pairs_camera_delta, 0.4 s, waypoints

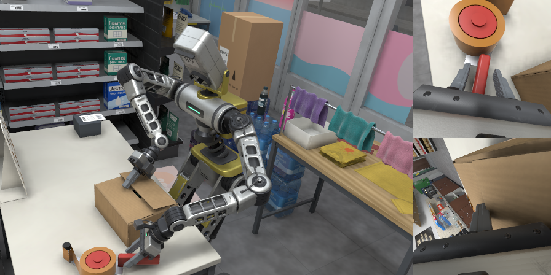R -298 177 1403, -55 76 -35, 38 60 70, 0. L -246 383 1205, -73 64 25, -13 -48 87, 48. Base. Camera 956, 12 -88 -46

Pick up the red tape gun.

R: position x=+0 y=+3 z=+2 rotation rx=+0.2 ry=+0.2 rz=-0.2 | L: position x=-5 y=+11 z=+6 rotation rx=+0.0 ry=+0.0 rz=-0.1 grip=-3 | base forward=+0 left=+0 turn_left=+0.0
